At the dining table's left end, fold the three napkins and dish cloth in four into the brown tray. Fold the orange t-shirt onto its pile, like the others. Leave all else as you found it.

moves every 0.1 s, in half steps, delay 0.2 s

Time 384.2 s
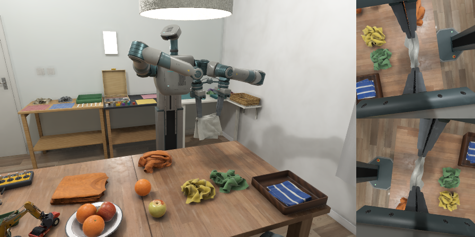C519 R535608569511599503528500404002e447512561 L564608577488599497471499596002e637555631

R549476528500514500500e549484514 L551478516500514500500
R549478528500514498500 L551478514500514500500
R547476527500514498500 L549478514500514500500
R545476525500512498500 L549476514500514500500
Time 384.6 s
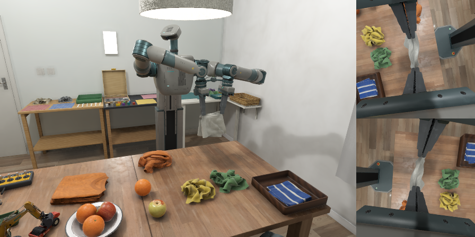C519 R542605572511599503522500402002e456509563 L572605579488599498478499597002e641554638

R545476525500512498500 L549476514500514498500e520486533
R547476527500514500500 L549476514500512498500e519482530
R547478527500514500500 L549478514500512498500
R547476527500514500500e552488522 L549478514498514500500
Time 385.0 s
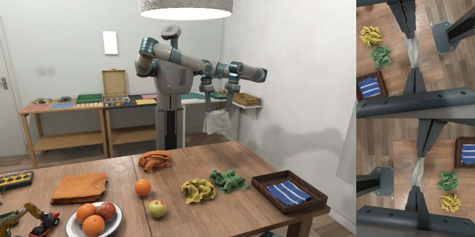C519 R551601577512599502514500401002e464506566 L581601581487599499486499599002e645551644

R545476525500512498500e546484521 L545478513498514500500
R530484518e533490514 L531484510
Re517500506
hold
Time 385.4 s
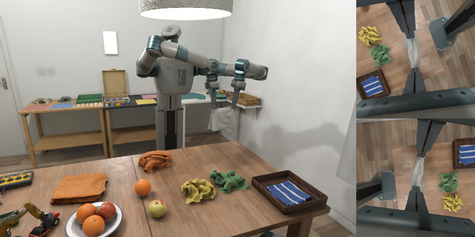C519 R560597581512599501506500400002e471503570 L590598583487599499494500600002e648549650

R496498500
R496496502500502500500
hold
hold
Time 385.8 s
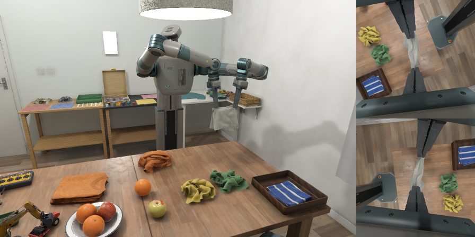C519 R561597581513599501505500400002e472503570 L591597583488599499495500600002e648549650

R498498502
hold
hold
R496498500
